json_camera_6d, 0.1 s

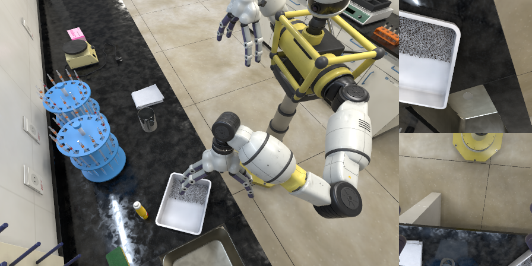R 187 -418 1073, -1 57 82, 51 70 -49, 202, tips 29 -117 235, 29 116 235, -29 116 235, -29 -116 235. L 73 251 974, -6 82 58, 100 6 3, 202, tips 29 147 211, 29 -148 215, -29 -148 215, -29 148 215. Camera 1079, 1 -58 -82
{"right": {"position": [0.187, -0.418, 1.073], "rotation": [0.857, -0.417, 0.302, 0.515, 0.704, -0.489], "gripper": 0.202, "thumb": [0.029, -0.117, 0.235], "index": [0.029, 0.116, 0.235], "middle": [-0.029, 0.116, 0.235], "ring": [-0.029, -0.116, 0.235]}, "left": {"position": [0.073, 0.251, 0.974], "rotation": [0.004, -0.577, 0.817, 0.998, 0.055, 0.034], "gripper": 0.202, "thumb": [0.029, 0.147, 0.211], "index": [0.029, -0.148, 0.215], "middle": [-0.029, -0.148, 0.215], "ring": [-0.029, 0.148, 0.215]}}

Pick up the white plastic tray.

{"right": {"position": [0.187, -0.418, 1.073], "rotation": [0.857, -0.416, 0.302, 0.515, 0.701, -0.494], "gripper": 0.202, "thumb": [0.029, -0.117, 0.235], "index": [0.029, 0.116, 0.235], "middle": [-0.029, 0.116, 0.235], "ring": [-0.029, -0.116, 0.235]}, "left": {"position": [0.016, 0.230, 0.995], "rotation": [0.125, -0.517, 0.847, 0.988, 0.139, -0.061], "gripper": 0.202, "thumb": [0.029, 0.147, 0.212], "index": [0.029, -0.148, 0.214], "middle": [-0.029, -0.148, 0.214], "ring": [-0.029, 0.149, 0.214]}}
